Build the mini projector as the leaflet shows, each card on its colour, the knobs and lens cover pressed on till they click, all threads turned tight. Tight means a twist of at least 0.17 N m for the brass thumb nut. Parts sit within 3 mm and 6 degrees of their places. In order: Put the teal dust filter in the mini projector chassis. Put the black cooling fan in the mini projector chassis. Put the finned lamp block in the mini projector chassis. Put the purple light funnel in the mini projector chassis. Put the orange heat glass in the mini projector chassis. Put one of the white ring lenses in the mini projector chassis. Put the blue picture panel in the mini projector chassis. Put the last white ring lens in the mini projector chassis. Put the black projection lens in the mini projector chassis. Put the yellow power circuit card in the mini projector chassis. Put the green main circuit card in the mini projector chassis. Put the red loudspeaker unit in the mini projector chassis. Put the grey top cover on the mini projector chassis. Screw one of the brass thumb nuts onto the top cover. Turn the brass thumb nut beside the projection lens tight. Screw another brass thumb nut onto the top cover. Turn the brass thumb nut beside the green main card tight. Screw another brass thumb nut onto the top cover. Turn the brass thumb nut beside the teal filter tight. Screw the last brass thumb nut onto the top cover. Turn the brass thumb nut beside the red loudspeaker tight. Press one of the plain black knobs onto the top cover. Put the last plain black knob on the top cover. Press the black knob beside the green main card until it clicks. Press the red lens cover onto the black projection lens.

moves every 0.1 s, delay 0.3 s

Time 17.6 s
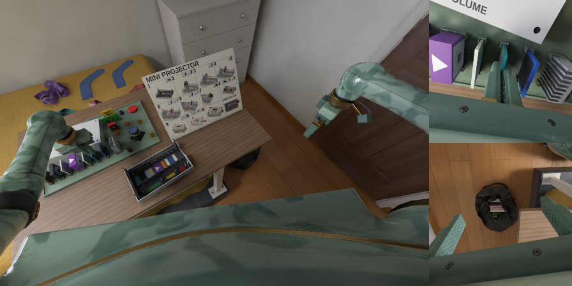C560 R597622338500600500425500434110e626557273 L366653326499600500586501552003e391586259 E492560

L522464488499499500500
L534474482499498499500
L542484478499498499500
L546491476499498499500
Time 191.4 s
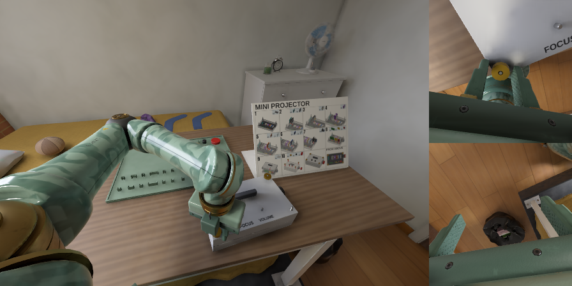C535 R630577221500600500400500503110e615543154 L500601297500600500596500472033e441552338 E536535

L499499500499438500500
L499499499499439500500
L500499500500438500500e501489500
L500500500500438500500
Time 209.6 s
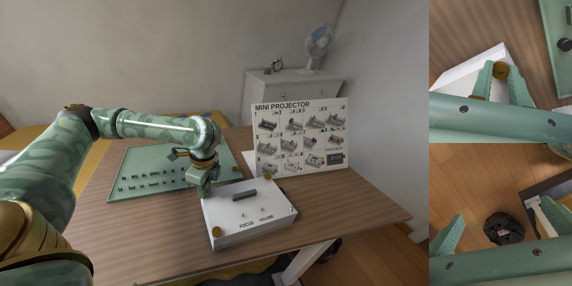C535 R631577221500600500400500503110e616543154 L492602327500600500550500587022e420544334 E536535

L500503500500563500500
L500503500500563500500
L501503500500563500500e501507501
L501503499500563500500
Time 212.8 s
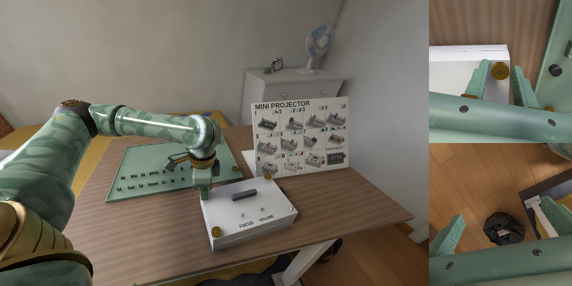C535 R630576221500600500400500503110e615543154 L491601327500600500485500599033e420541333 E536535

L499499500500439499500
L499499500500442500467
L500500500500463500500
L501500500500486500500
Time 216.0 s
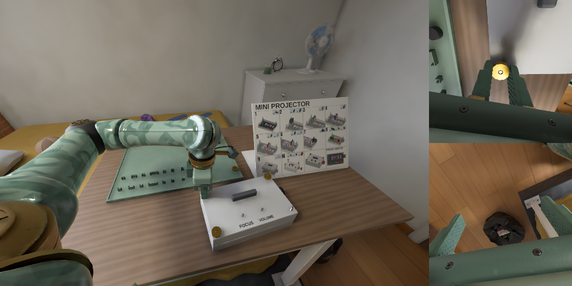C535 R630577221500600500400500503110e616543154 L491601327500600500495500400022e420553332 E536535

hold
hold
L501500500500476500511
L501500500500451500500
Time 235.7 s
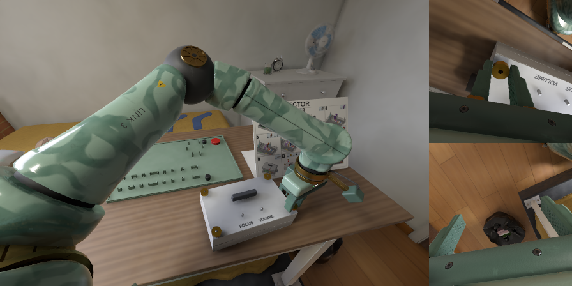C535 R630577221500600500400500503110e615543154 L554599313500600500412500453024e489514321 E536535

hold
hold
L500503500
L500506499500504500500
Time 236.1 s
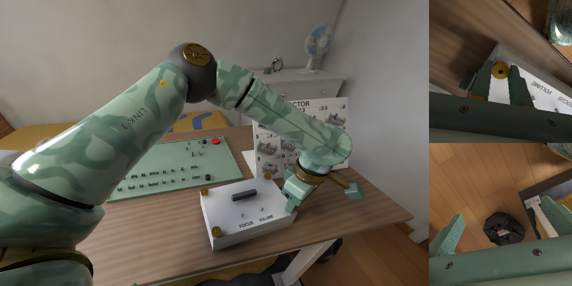C535 R630577221500600500400500503110e615543154 L554600313500600500419500441024e490513320 E536535

L500505499500525500500
L500503499500547500500
L500503499500559500500
L500503499499562500500
L501503499499563500500
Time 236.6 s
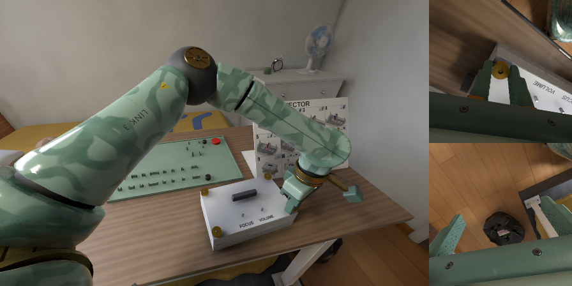C535 R630577221500600500400500503110e616543154 L554601313500600501412500453024e489515321 E536535

L501503499500563500500
L501503499500563500500
L501503499500563500500
L500503499500562500500
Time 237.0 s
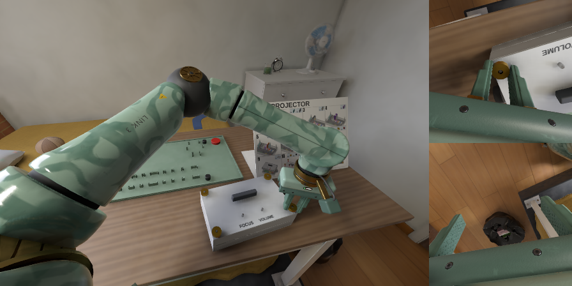C535 R630577221500600500400500503110e616543154 L554601313500600500407500537024e487524326 E536535

L500503499500562500500
L500503499500563501500
L501503498500563500500
L501503498500562500500
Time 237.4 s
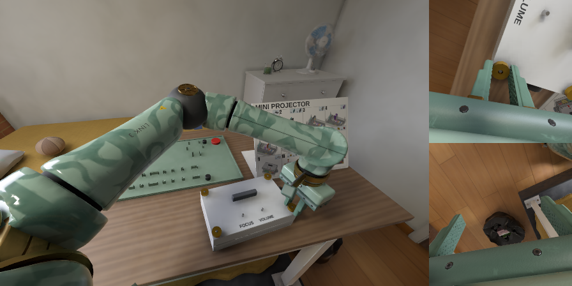C535 R630577221500600500400500503110e616543154 L554601313500600500470500595024e485532329 E536535

L500503498500562500500
L500503498500562500500
L500503498500562500500
L500503498500563500500
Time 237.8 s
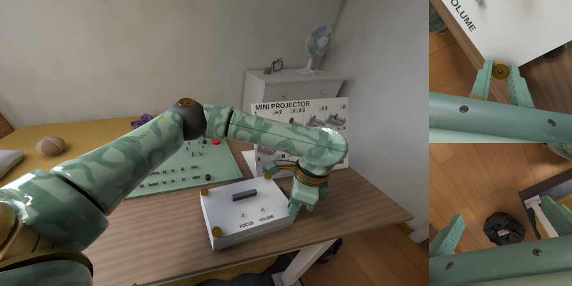C535 R630577221500600500400500503110e616543154 L554601313500600500556500583024e484540330 E536535

L500503498499563500500
L500503499499563500500
L500503499499562500500
L500503499500562500500
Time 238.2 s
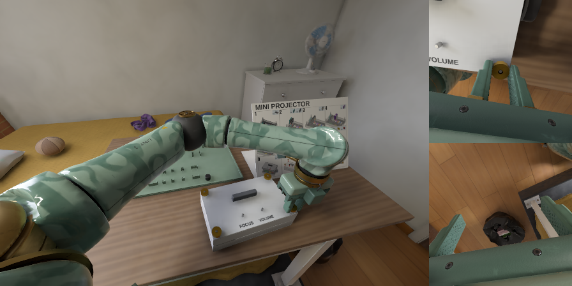C535 R630577221500600500400500503110e616543154 L554601313500600501600500509024e484547329 E536535

L500503499500563500500
L500503499500563500500
L500503499500558500500
L500503499500538500500
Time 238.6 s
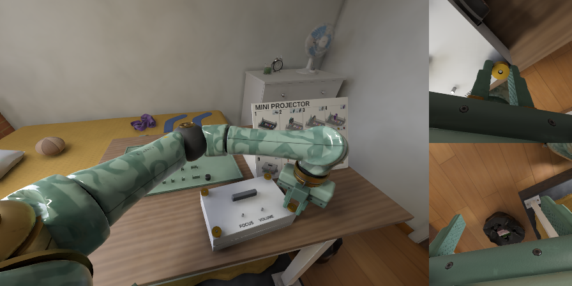C535 R630577221500600500400500503110e616543154 L554601313500600500570500428024e484554329 E536535

L500503499500516500500
hold
hold
L500501499500475500510
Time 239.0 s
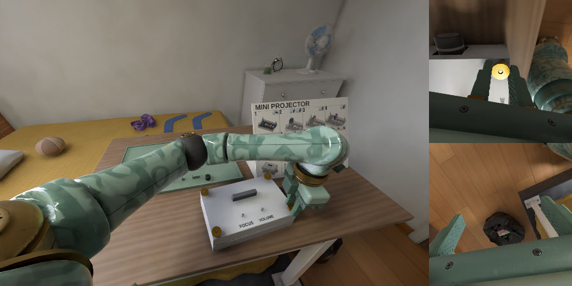C535 R630577221500600500400500503110e616543154 L554601313500600500501500400024e484560327 E536535

L500500499500450500500
L500499500500439500500
L500498501500439500500
L500499500500439500500
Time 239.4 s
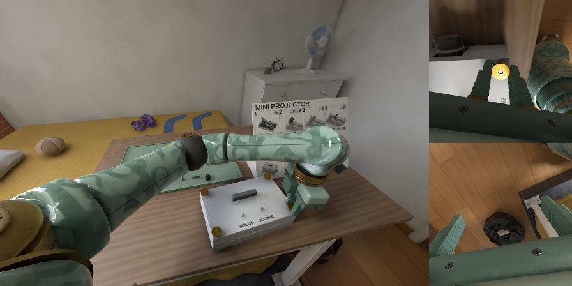C535 R630577221500600500400500503110e616543154 L554601313500600500510500401029e484559327 E536535

L499500500500439500500
L499499500500439500500
L499499500500438500500
L500499500500438500500
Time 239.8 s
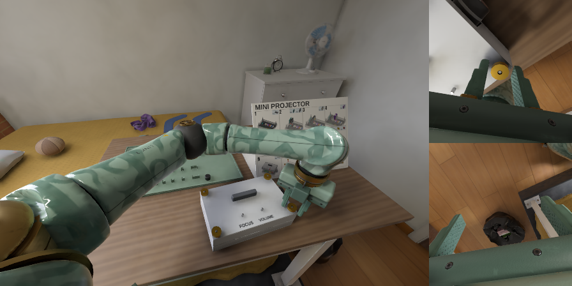C535 R630577221500600500400500503110e615543154 L554601313500600500583500445034e484551329 E536535

L500499500500439500500
L500499499500439500500e500486500
L499499499500439500500
L499500500500439500500
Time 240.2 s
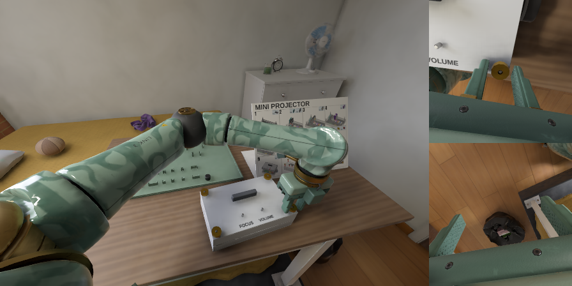C535 R630577221500600500400500503110e615543154 L554601313500600500595500530034e484543330 E536535

L500499500500439500500
L500499500500439500500
L500499500500439500500
L499500499500438500500
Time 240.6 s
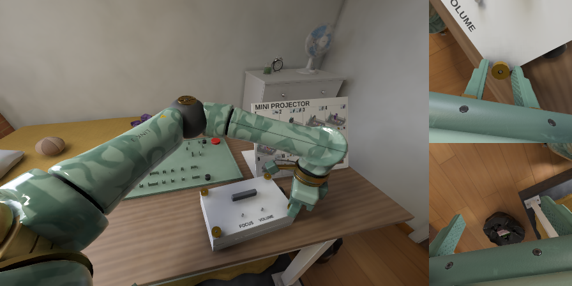C535 R630577221500600500400500503110e615543154 L554601313500600500537500593034e484537329 E536535

L499499500500439499500
L500499500500439499500
L500499500500439500500
L500500499500438500500
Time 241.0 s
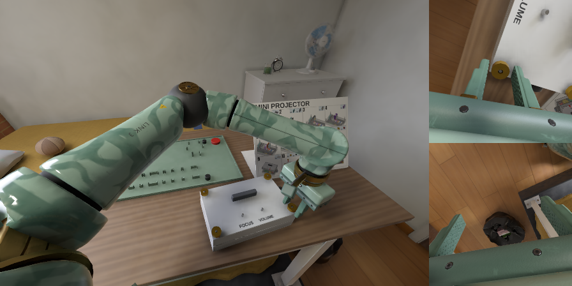C535 R630577221500600500400500503110e615543154 L554601313500600500451500587034e485529328 E536535

L500499500500443500466
L499499500500464500500
L500499500500486500500
hold
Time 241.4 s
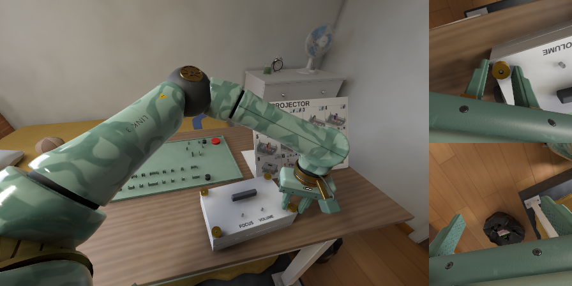C535 R630577221500600500400500503110e615543154 L554601313500600500401500516034e487521325 E536535

L500499500500504500500
L500499500500525500500
L500499500500548500500e495513507
L500499500500559500500
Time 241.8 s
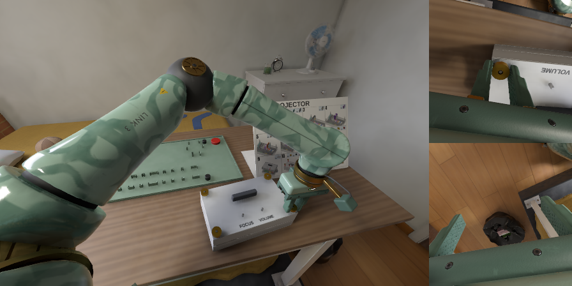C535 R630577221500600500400500503110e615543154 L554601313500600500401500484023e488518323 E536535

L500499499500561500500
L499499499500562500500
L499499499499562500500
L499499499499562500500
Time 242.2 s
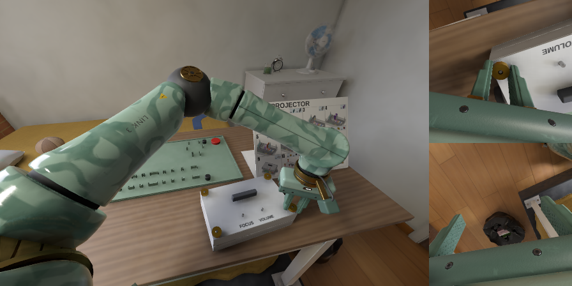C535 R630577221500600500400500503110e615543154 L554601313500600500408500539023e487523326 E536535

L499499499500562500500
L500499499500562500500
L500499500500562500500
L499499500500561500500
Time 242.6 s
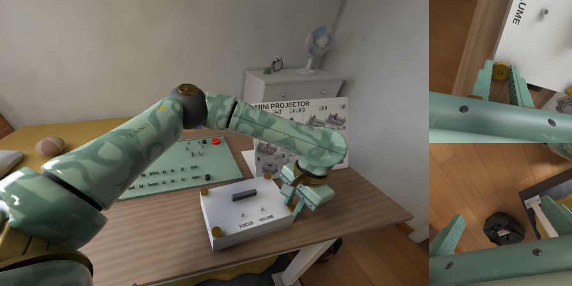C535 R630577221500600500400500503110e615543154 L554601313500600500473500596023e485532329 E536535

L499499500500562500500
L499499499500562500500
L499499499500561500500
L499499499500562500500
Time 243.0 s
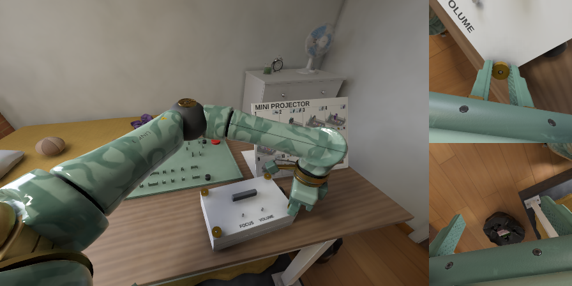C535 R630577221500600500400500503110e615543154 L554601313500600500558500581023e484540330 E536535

L500499499500562500500
L500499499500561500500
L500499499500561500500
L500499499500562500500
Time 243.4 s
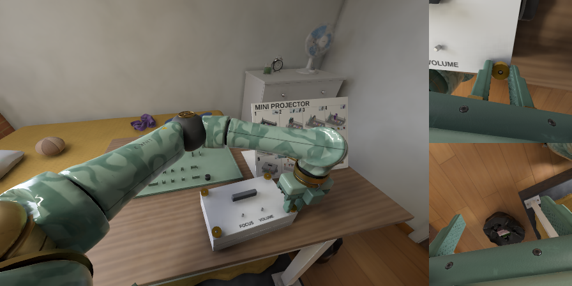C535 R630577221500600500400500503110e615543154 L554601313500600500600500505023e484547329 E536535

L500499499500562500500
L500499499500562500500
L500499499500558500500
L500499499500536500500
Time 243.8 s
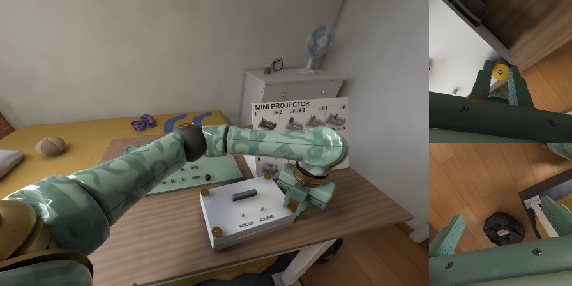C535 R630577221500600500400500503110e615543154 L554601313500600500567500426023e484555328 E536535

L500499499500514500500
hold
hold
L500499499500500500500
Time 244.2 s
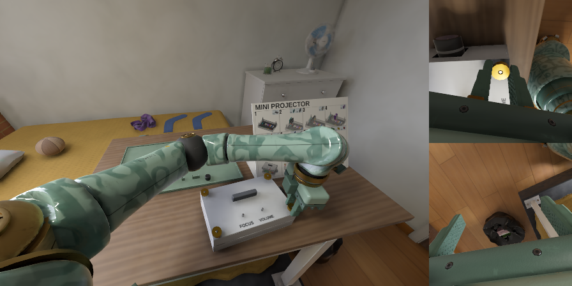C535 R630577221500600500400500503110e615543154 L554601313500600500498500400023e484560327 E536535

hold
hold
L500499499500475500510
L500499499500450500500
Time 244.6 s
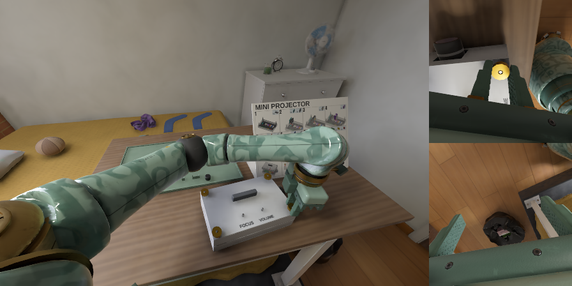C535 R630577221500600500400500503110e615543154 L554601313500600500495500400023e485560327 E536535

L499499500500439500500
L499499500500438500500
L499499500500438500500e499485504
L500499500500439500500
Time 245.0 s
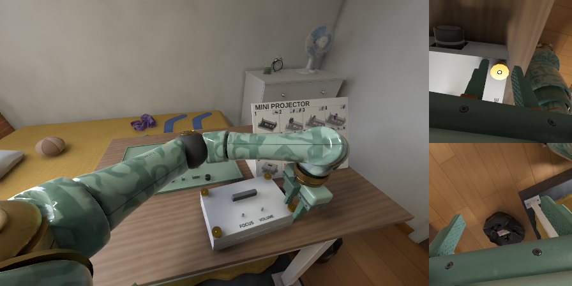C535 R630577221500600500400500503110e615543154 L554601313500600500529500404033e484557328 E536535

L500500499500439500500
L500499500500438500500
L499499500500438500500
L499499500500438500500
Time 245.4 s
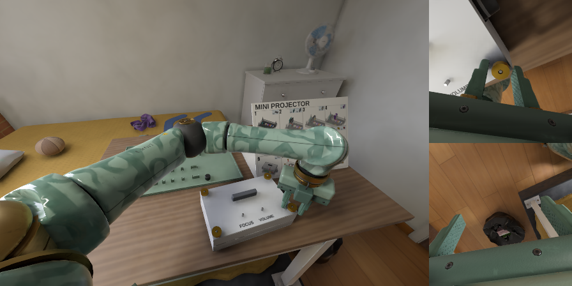C535 R630577221500600500400500503110e615543154 L554601313500600500593500463033e484550329 E536535

L499499500500438500500
L500499499500439500500
L500499500500439500500
L500500500500438500500
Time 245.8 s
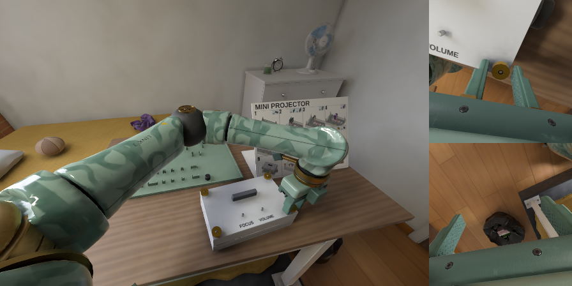C535 R630577221500600500400500503110e615543154 L554601313500600500587500550033e484542330 E536535

L499500500500439499500
L499499499500439499500
L499499499500438500500
L500499499500438500500
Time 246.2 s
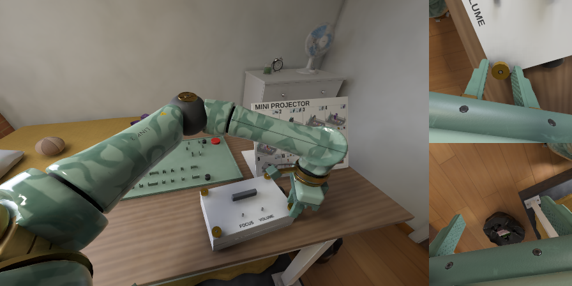C535 R630577221500600500400500503110e615543154 L554601313500600500516500599033e485534329 E536535

L500499500500438500500
L500499500500438500500
L500499500500438500500
L499499500500443499466
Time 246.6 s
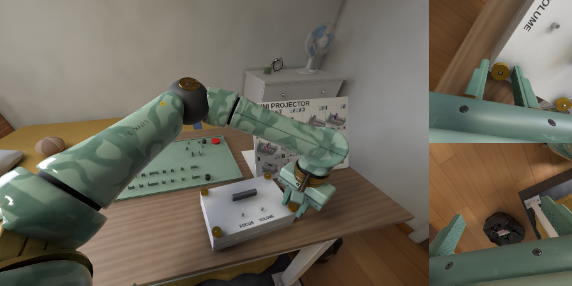C535 R630577221500600500400500503110e615543154 L554601313500600500433500574033e486527327 E536535

L499499500500464499500
L499499500500486500500
hold
L499499499500505500500
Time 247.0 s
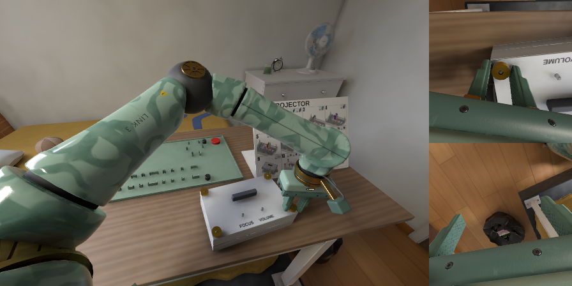C535 R630577221500600500400500503110e615543154 L554601313500600500400500496024e488519324 E536535

L499499499500526500500
L499499499500548500500
L499499499500559500500
L499499499500561500500
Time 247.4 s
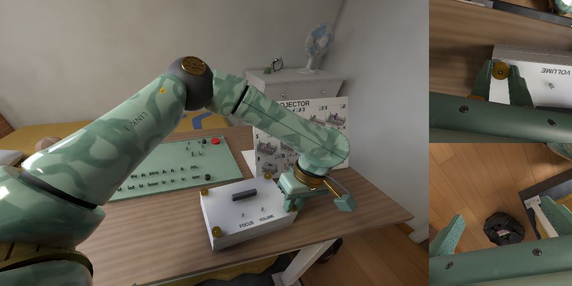C535 R630577221500600500400500503110e615543154 L554601313500600500401500486023e488518323 E536535

L499499499499562500500
L499499499499562501500
L499499500500562500500e498517504
L500499500500561500500
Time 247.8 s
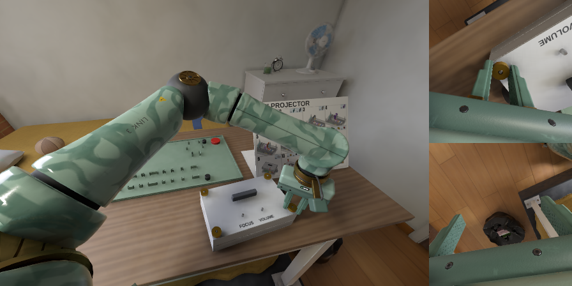C535 R630577221500600500400500503110e615543154 L554601313500600501419500558023e486526327 E536535

L499499500500562500500
L499499500500562500500
L499499499500562500500
L499499499500561500500
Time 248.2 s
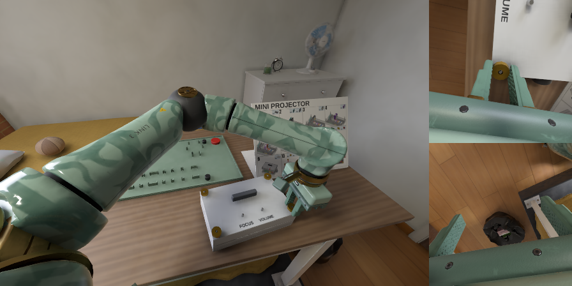C535 R630577221500600500400500503110e615543154 L554601313500600500495500600023e485534329 E536535

L499499499500561500500
L499499499500562500500
L499499499500562500500
L499499500500562500500
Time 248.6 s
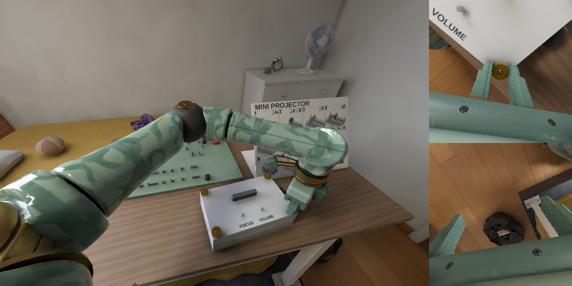C535 R630577221500600500400500503110e615543154 L554601313500600500574500567023e484541330 E536535

L500499500500562500500
L500499500500561500500
L500499499500562500500
L499499499500562500500
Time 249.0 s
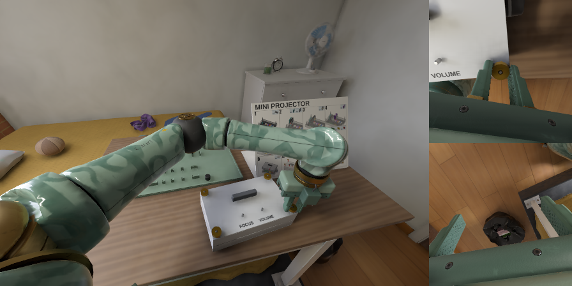C535 R630577221500600500400500503110e615543154 L554601313500600500599500483023e484549329 E536535

L499499499500562500500
L499499499500558500500
L500499499500537500500
hold
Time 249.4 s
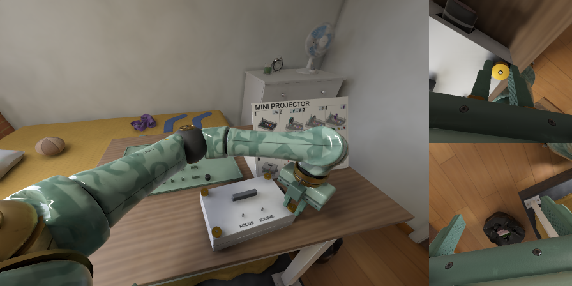C535 R630577221500600500400500503110e615543154 L554601313500600500549500413023e484556328 E536535

L500499499500502500500
hold
L499499499500496500510
L499499499500475500500
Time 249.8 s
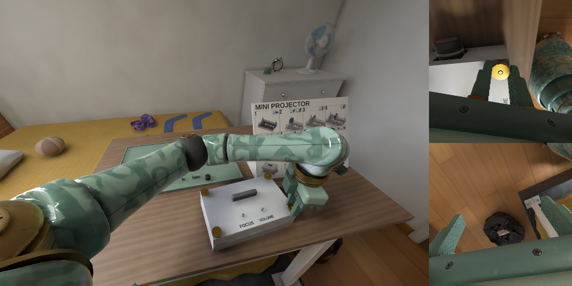C535 R630577221500600500400500503110e615543154 L554601313500600500496500400023e485560327 E536535

L499499500500453500500
L500499500500441500500e499486504
L500500500500438500500
L500500500500438500500
